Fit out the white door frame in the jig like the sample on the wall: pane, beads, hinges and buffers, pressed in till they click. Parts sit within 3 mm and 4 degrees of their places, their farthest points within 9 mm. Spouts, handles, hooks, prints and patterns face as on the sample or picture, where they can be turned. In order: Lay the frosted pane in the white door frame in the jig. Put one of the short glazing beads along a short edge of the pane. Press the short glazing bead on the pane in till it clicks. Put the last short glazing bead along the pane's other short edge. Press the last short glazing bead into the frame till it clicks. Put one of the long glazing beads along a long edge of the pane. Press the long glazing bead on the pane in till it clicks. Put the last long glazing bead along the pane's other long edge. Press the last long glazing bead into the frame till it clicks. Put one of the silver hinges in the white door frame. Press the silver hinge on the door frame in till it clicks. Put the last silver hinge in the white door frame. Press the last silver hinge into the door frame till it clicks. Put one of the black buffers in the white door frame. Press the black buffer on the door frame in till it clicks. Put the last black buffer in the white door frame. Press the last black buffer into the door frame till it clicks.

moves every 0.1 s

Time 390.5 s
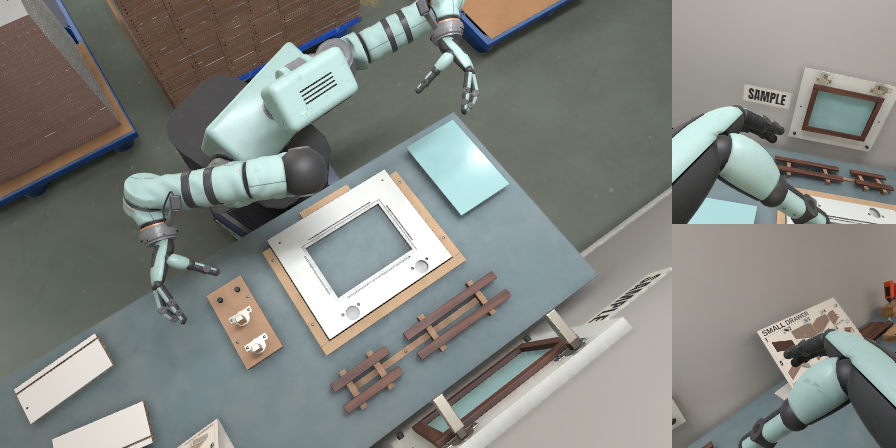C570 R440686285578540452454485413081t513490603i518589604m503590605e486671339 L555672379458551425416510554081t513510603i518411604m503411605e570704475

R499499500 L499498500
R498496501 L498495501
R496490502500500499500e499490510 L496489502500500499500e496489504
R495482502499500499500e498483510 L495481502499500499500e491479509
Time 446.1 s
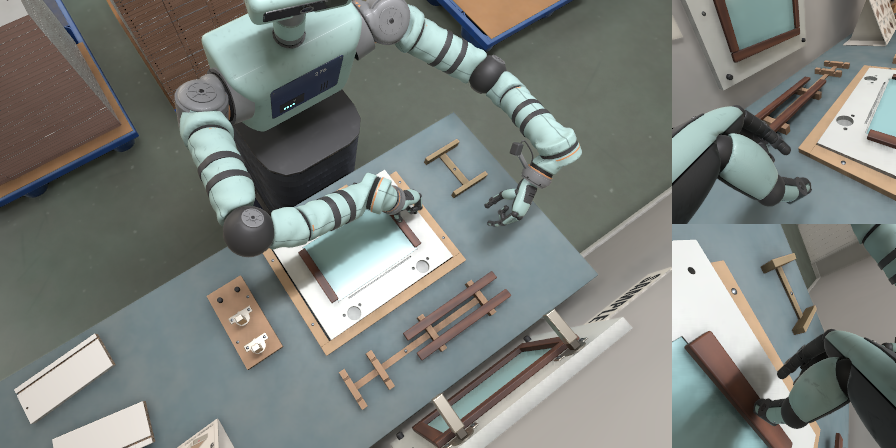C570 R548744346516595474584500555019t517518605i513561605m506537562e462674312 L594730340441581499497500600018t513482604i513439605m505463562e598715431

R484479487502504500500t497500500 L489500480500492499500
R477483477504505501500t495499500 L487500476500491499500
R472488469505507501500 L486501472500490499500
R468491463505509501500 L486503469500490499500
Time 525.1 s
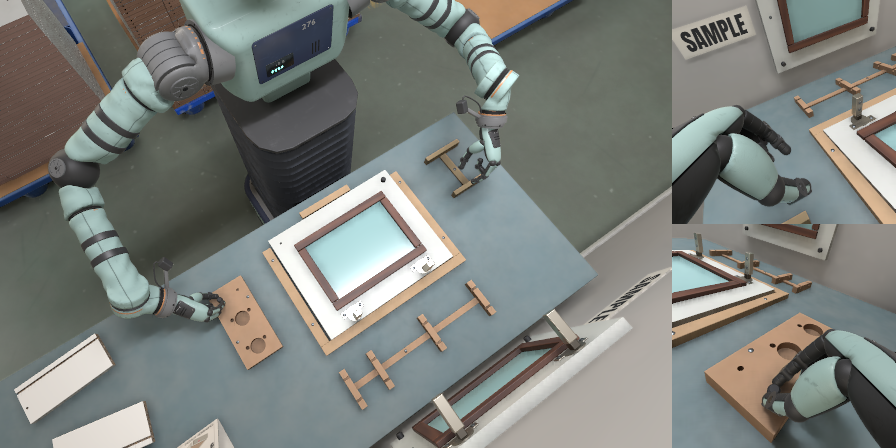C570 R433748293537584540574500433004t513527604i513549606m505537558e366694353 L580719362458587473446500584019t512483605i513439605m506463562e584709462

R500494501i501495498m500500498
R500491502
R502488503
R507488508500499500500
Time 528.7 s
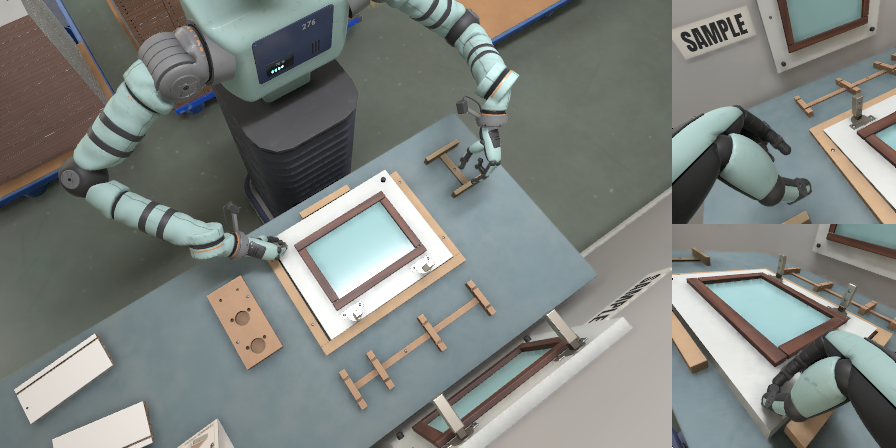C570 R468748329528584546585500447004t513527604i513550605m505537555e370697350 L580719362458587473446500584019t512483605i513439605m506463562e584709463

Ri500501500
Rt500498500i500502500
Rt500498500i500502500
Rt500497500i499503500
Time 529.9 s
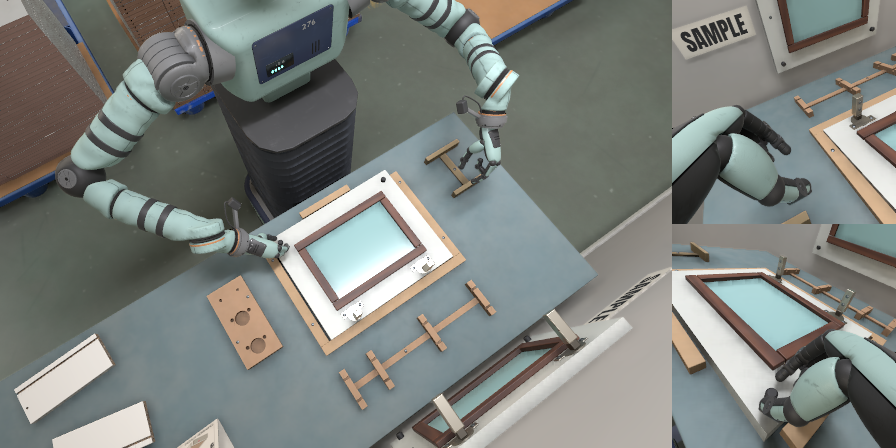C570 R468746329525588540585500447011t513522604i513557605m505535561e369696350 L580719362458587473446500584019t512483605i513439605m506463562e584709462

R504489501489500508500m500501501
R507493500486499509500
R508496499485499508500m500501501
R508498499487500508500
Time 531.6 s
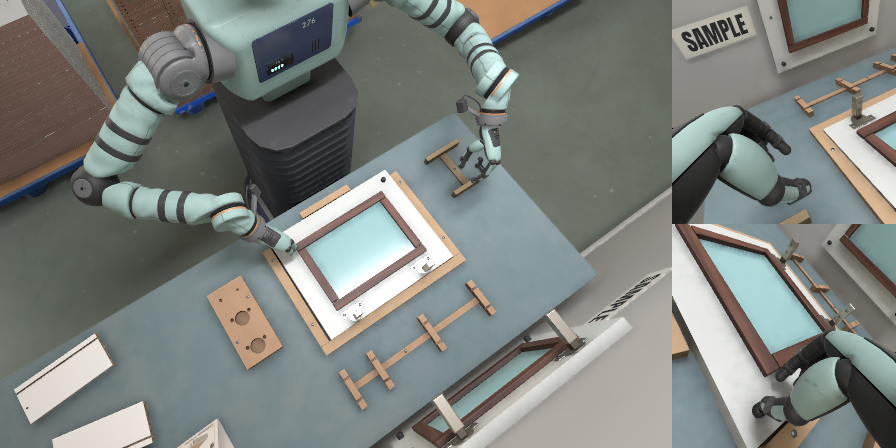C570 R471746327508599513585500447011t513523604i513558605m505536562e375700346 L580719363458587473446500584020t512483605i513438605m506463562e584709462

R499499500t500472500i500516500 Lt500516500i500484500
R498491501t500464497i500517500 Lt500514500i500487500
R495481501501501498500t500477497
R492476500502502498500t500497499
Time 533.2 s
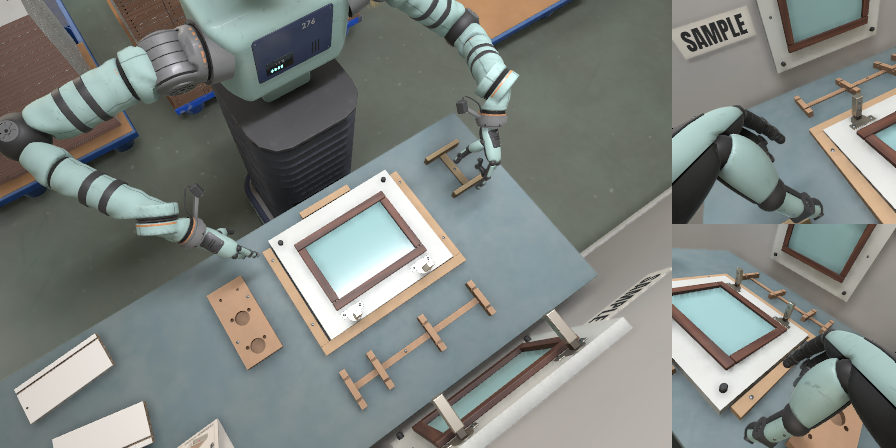C570 R450722321528591531575500433046t513499604i512579606m505536562e357668356 L580719362458587473446500584046t512501605i513421606m506463562e584709463

hold
hold
hold
hold
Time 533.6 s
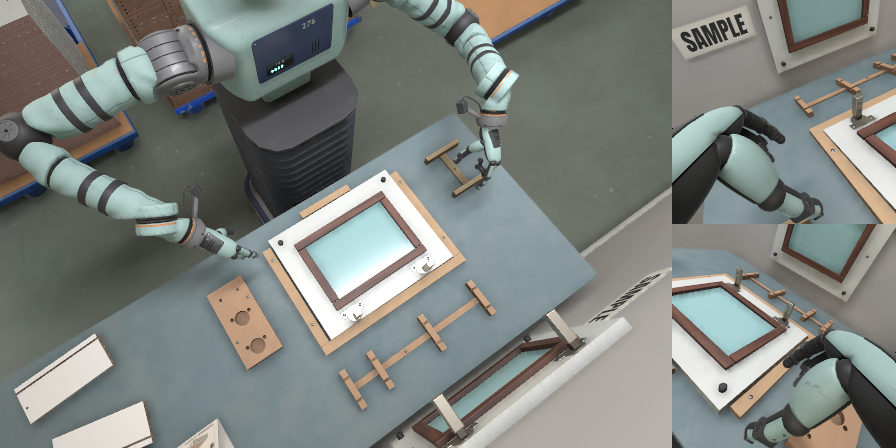C570 R450722320528591531575500433046t513499604i512579606m505536562e357668356 L580719362458587473446500584046t512501605i513421606m506463562e584709463

hold
hold
hold
hold
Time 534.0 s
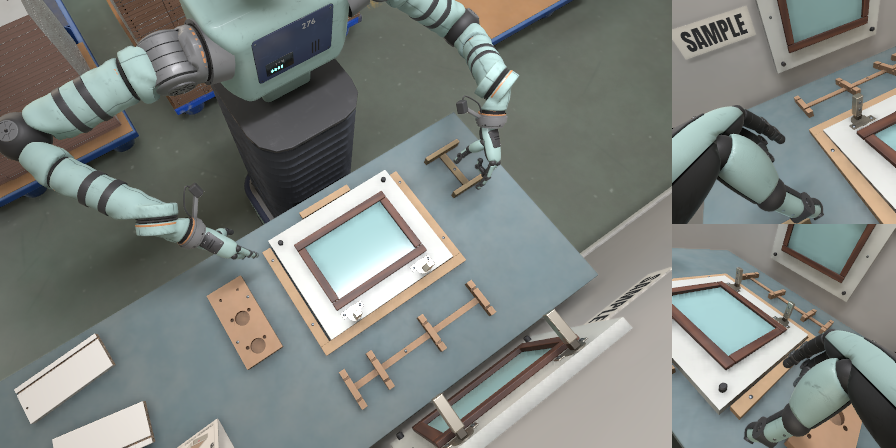C570 R450722321528591531575500433046t513499604i512579606m505536562e357668356 L580719362458587473446500584046t512501605i513421606m506463562e584709463

done
